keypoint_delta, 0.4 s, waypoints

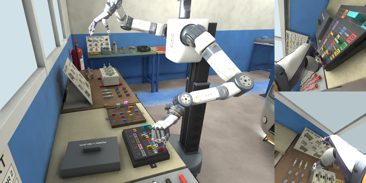R -240 91 1173, 0 100 0, -98 0 -19, 96, tips 15 -12 123, 21 106 124, 4 106 125, -13 107 122, -28 104 102. L 100 497 570, 1 87 -50, 94 17 30, 2, tips 15 -37 123, 15 -64 126, 6 -45 62, -10 -43 56, -22 -42 51. Base. Camera 1352, 0 39 92, 100 0 0

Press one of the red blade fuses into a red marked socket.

R499500498501501501501501501t500500500 L490506495513500504521504507t509463480i510545475m500500500r500500500l500500500 B500500500
